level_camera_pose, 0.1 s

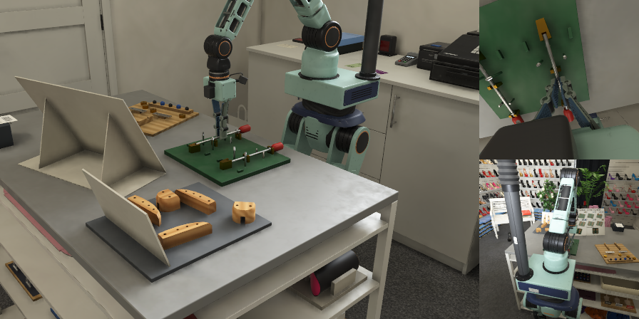R -55 585 1551, 3 100 2, -64 1 77, 7. Base. Camera 638, 0 40 92, 100 -1 0
R486646638503600502436501577007 B500500500

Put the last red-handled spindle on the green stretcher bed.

R486647638503600502436501577000
